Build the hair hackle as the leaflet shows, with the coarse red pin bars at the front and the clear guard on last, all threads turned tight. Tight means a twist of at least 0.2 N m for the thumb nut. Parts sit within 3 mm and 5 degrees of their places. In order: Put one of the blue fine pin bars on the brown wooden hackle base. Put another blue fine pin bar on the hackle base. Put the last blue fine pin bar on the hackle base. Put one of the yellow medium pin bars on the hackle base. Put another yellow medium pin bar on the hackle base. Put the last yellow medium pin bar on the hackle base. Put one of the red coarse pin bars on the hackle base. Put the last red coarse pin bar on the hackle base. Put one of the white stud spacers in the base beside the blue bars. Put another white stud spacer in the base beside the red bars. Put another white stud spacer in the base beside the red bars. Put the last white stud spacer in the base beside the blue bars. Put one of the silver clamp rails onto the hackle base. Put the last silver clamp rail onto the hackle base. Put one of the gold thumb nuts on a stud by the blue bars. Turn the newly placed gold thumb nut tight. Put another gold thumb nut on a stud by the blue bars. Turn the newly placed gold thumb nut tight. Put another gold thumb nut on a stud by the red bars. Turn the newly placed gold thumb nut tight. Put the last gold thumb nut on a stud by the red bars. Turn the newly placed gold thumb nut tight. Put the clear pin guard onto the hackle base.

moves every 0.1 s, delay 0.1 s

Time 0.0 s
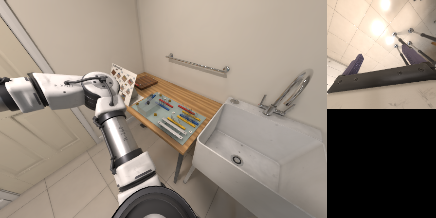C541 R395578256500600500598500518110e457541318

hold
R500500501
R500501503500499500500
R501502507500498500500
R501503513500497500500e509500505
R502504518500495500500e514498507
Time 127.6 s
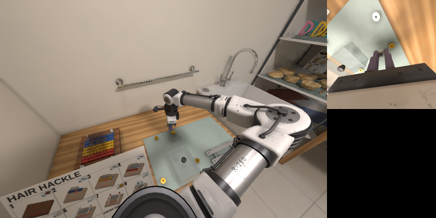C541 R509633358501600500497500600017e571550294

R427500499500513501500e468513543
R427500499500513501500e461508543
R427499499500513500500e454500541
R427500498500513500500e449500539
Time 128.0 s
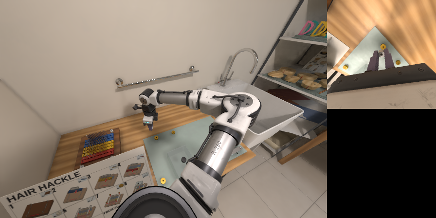C541 R480633358500600500515500599017e558553311

R427500498500513500500e445501536
R427500499500513501500e443502532
R427500498500513501500e440503528
R427500498500513501500e439504523
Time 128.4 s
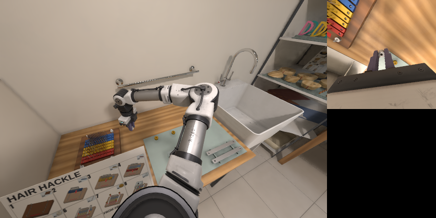C541 R450633357500600499532500595017e536554326

R426500498500513500500e435505519
R426500499500513500500e434507514
R427500498501513500500e433508509
R428500499501513501500e433509504
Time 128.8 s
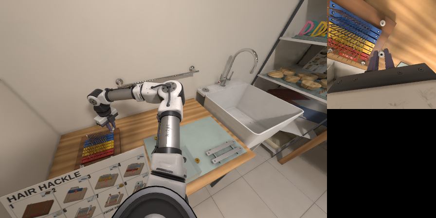C541 R421633356501600499549500587017e509556334

R428501499501513501500e432511499
R429504499500513501500e431514494
R433507499500512500500e432517489
R444509500501510500500e443514486
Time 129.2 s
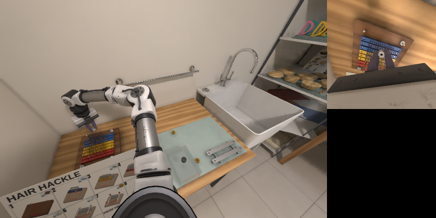C541 R392634356500600499564500577017e482560334

R457511500501507501500
R476513501501504501500
R490513501
hold
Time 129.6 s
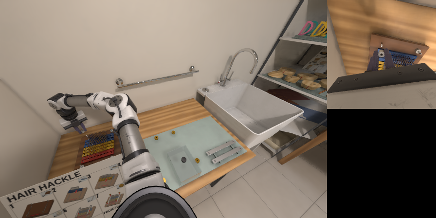C541 R377639355500600500571500571017e463566329

R500503501
hold
hold
R501506501
R501511501
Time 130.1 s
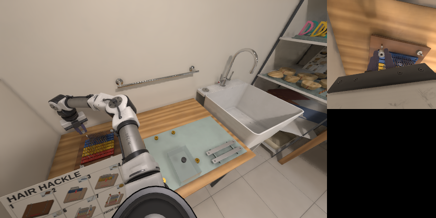C541 R377640355500600500571500571017e462568329

R501516501
R500515500
R500513500
R500510500
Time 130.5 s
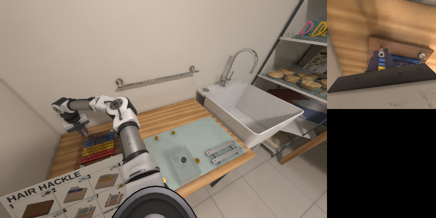C541 R377645356500600500571500571017e462571329

R500511500
R500513499
R500516500e498505499
R500517500
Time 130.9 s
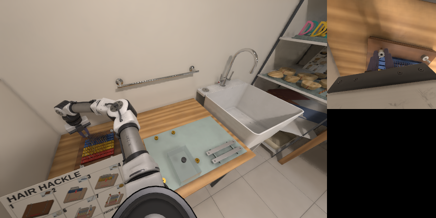C541 R377650356500600500571500571017e461574329

R500514500
R500509500
hold
R500502500
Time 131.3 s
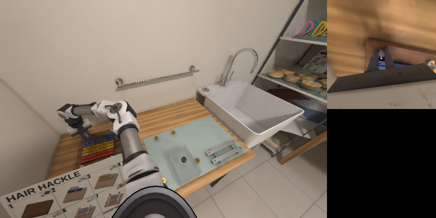C541 R377655356500600500571500571017e461575329

hold
hold
R500501500499500500510
R500501500499500500508
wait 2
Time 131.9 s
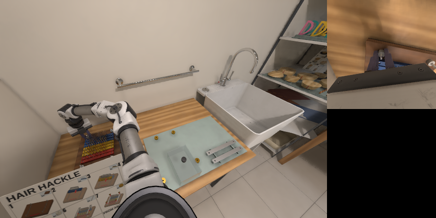C541 R377655356500600499571500571017e460575329

hold
hold
R500496500
R500490500
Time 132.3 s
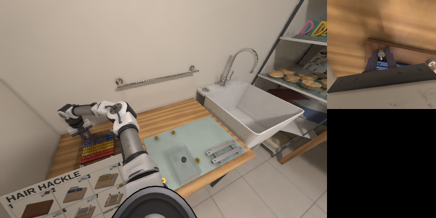C541 R377655356500600499571500571025e461575329

R500477500
R500464500e503479500
R502459500
R506464499500499500500
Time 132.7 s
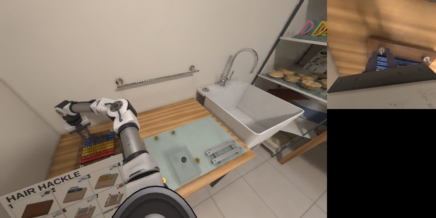C541 R377647356500600499571500571025e462571329

R518476497500497499500
R534484496499494498500e535484510
R551491494498491498511e549483513
R563494492498489498500e559482512
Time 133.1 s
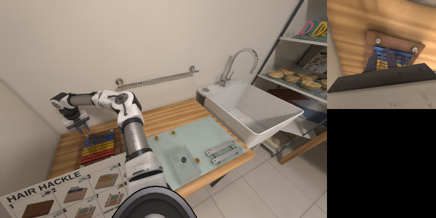C541 R386636354501600499567500575025e475562333

R569497491498488497500e562486509
R570499490497488496500e562488504
R569500490497488496500e560489500
R570501490497488496500e559490496
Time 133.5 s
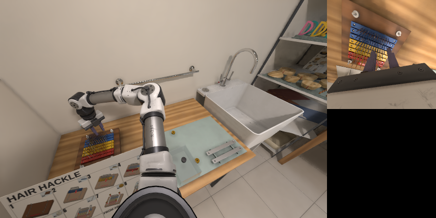C541 R410635351505600497555500583036e494558335

R570500491498488497500e560488491
R571500491498488497500e558489487
R570500491498488496500e556491484
R570500491498488496500e555491480
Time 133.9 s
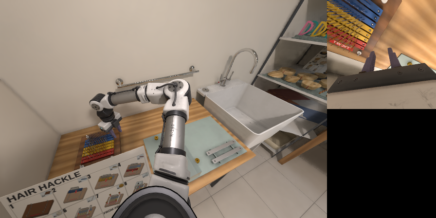C541 R438635347509600496541500591036e518553332

R570501492499488496500e555496477
R571501491499488496500e558506474
R570501491499488496500
R570500492499488496500
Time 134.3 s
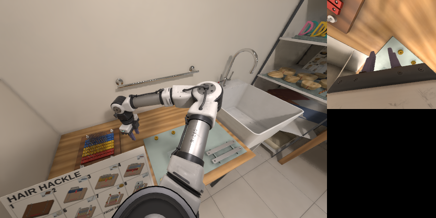C541 R469635343515599497523500597036e547553320

R570500492499488496500e547493459
R570499491499488496500e543491455
R569500491499488496500e545503452
R569500492500488496500e544511449
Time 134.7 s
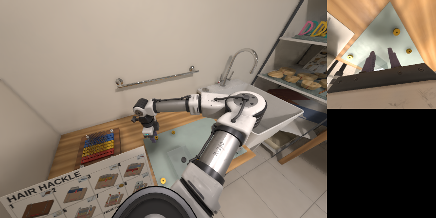C541 R494635340520598498508500600036e561551307

R570500492500488496500e539507445
R570499492500488495500e532497442
R569500491500488495500e525493441
R569500492501488496500e520493439
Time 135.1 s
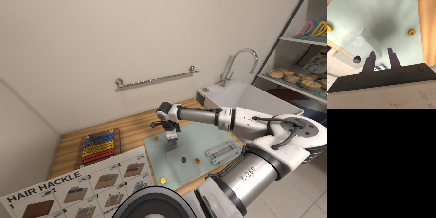C541 R521635337525597502491500600036e577553285

R569502492501488496500e516495440
R569505492501488496500e512499444
R567512492501489496500e509504449
R564519493501489496500e506507457
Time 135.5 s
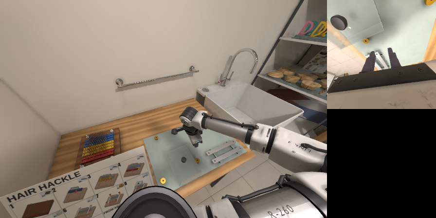C541 R549636334529595508475500597036e584551261

R554527494501491497500
R539532496501493498500
R522530498501496499500
R509523500500498499500
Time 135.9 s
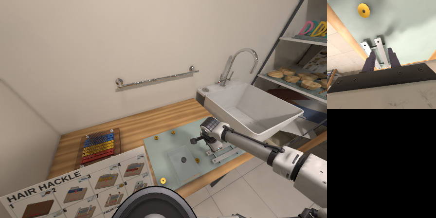C541 R572647331531594513462500592036e587558247

R502514500
hold
hold
hold
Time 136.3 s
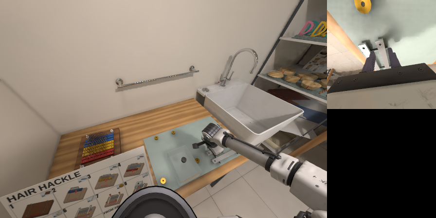C541 R573652331531594513461500592036e588560247

R499504501
R499509501
R499514500501499500500
R500514500
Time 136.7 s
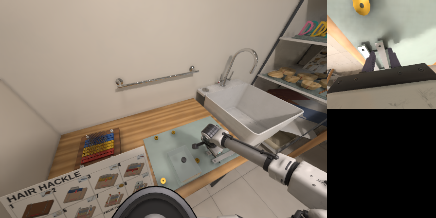C541 R573654331532594513461500592036e588561248

R500512500
R500508500500500500464
R500505500
hold
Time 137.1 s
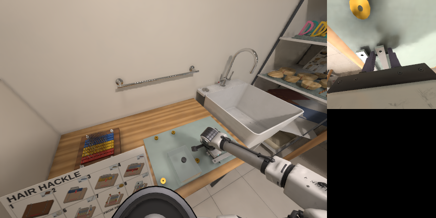C541 R573659331531594514460500592036e588565248

hold
hold
hold
R500499500
